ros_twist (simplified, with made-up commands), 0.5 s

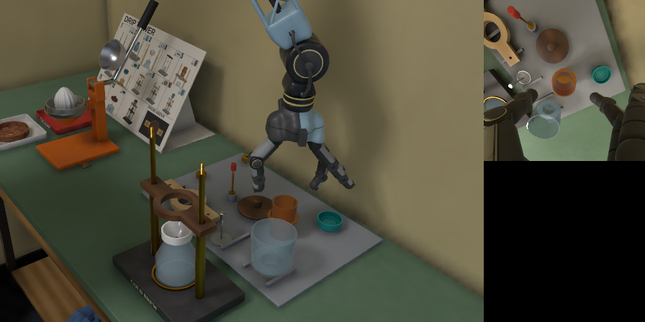R 803 107 146, -1 0 -100, 100 -8 -1, 98, tips 0 -62 176, 30 122 159, 0 59 178, -30 123 159. Base. Camera 448 -808 771, 23 83 -51, 97 -23 6

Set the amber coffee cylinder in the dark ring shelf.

twist: {linear: {x: 0.000, y: 0.001, z: -0.023}, angular: {x: 0.00, y: 0.00, z: 0.00}}
gripper: {position: 0.084}
thumb: {thumb_x: 0.000, thumb_y: 0.017, thumb_z: 0.000}
index: {index_x: 0.000, index_y: -0.001, index_z: 0.003}
middle: {middle_x: 0.000, middle_y: -0.018, middle_z: 0.000}
ring: {ring_x: 0.000, ring_y: 0.000, ring_z: 0.000}
cmd_vel: {linear: {x: 0.000, y: 0.000}, angular: {z: 0.000}}
